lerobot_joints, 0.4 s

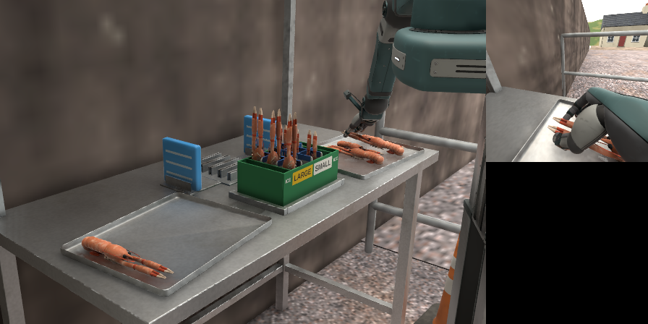R joints 81 97 50 -20 55, 210 -724 45, 56 -35 -75, -53 -85 0, 15, tips 15 25 124, 15 66 125, 7 44 64. Torso joints 916. Base. Camera 242 1052 522, 18 -93 -32, -98 -19 0
{"j1.pos": 81.1, "j2.pos": 97.4, "j3.pos": 49.6, "j4.pos": -20.1, "j5.pos": 55.4, "grip.pos": 15, "thumb_x.pos": 15.3, "thumb_y.pos": 25.0, "thumb_z.pos": 123.7, "index_x.pos": 14.9, "index_y.pos": 65.8, "index_z.pos": 124.7, "middle_x.pos": 6.7, "middle_y.pos": 43.6, "middle_z.pos": 63.7, "t1.pos": 916.4, "forward.pos": 0.0, "left.pos": 0.0, "turn_left.pos": 0.0}

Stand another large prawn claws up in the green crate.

{"j1.pos": 81.1, "j2.pos": 80.3, "j3.pos": 70.8, "j4.pos": -21.5, "j5.pos": 46.2, "grip.pos": 0, "thumb_x.pos": 16.1, "thumb_y.pos": 34.9, "thumb_z.pos": 121.4, "index_x.pos": 16.4, "index_y.pos": 56.0, "index_z.pos": 122.1, "middle_x.pos": 6.7, "middle_y.pos": 44.7, "middle_z.pos": 63.0, "t1.pos": 916.4, "forward.pos": 0.1, "left.pos": 0.0, "turn_left.pos": 0.0}
